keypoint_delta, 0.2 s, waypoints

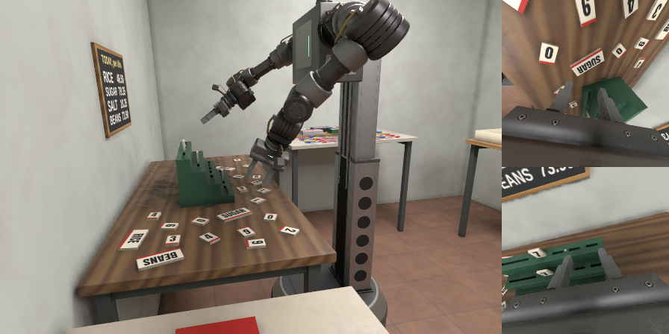R -217 141 1394, -81 57 -15, -18 0 98, 48. L 7 278 919, -43 84 34, -89 -46 0, 47. Base. Camera 419, -1 25 97, 100 4 0

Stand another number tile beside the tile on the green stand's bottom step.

R500500500 L534519474497507472494490519
